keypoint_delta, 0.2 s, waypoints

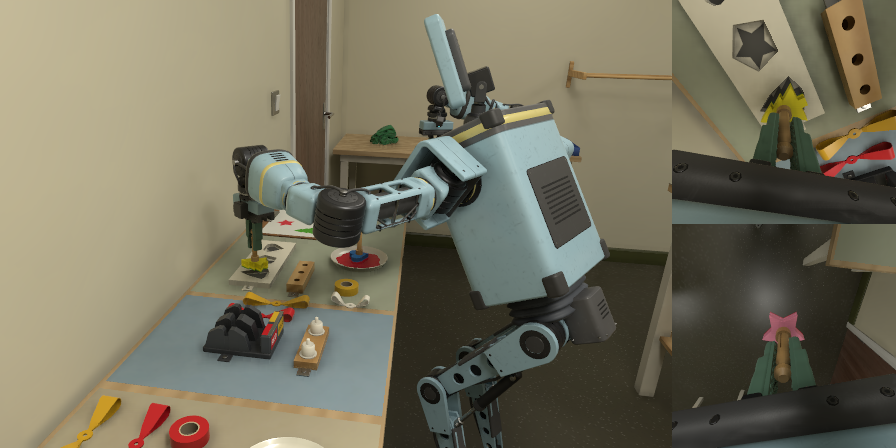R 365 392 1864, 0 100 0, -99 0 -17, 14. L -189 482 1185, 1 100 -1, 66 -1 -75, 13. Base. Camera 575, 1 34 94, 100 -2 0

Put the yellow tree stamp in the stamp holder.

R500500500486500498513500502 L499517503491500511508500491 B500500500
